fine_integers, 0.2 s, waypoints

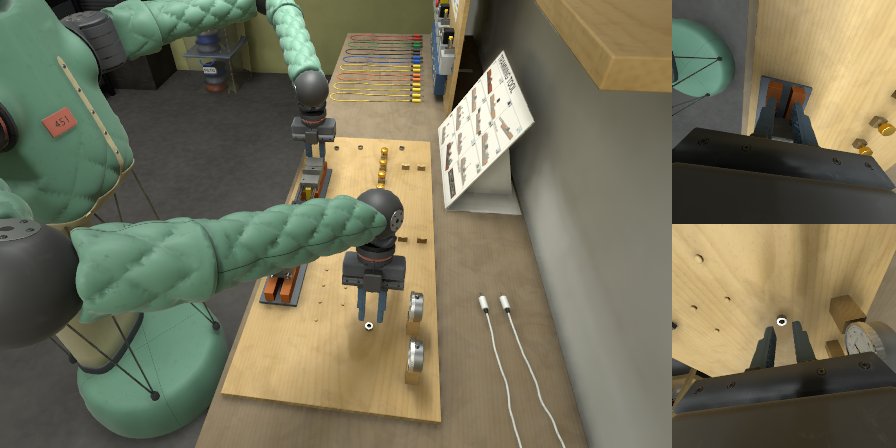R 841 -260 51, 0 -31 -95, 100 1 0, 24. L 643 229 64, 0 0 -100, 100 2 0, 23. Base. Camera 866 -743 720, -13 73 -67, 99 15 -3
84143,-25992,5096,20441,20603,-3280,2400,64349,22864,6444,-22031,-22387,-53,2291,0,0,0

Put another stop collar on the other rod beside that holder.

84072,-26232,5059,20443,20607,-3281,2400,64317,22846,6477,-22032,-22389,-50,2291,-1,-4,-1
